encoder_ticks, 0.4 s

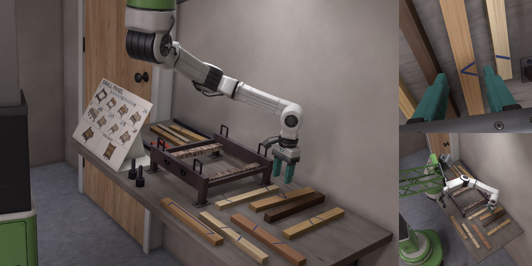R joints -38 65 97 73 -68 -77 -48, 842 -42 106, -1 0 -100, -17 99 0, 51. Torso joints 600. Base. Camera -124 -1351 842, 40 85 -35, 91 -40 8
1610,2787,3151,2876,1275,1170,1501,51,600,0,0,2048

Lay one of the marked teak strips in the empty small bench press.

1664,2745,3137,2736,1291,1232,1562,51,600,0,0,2048
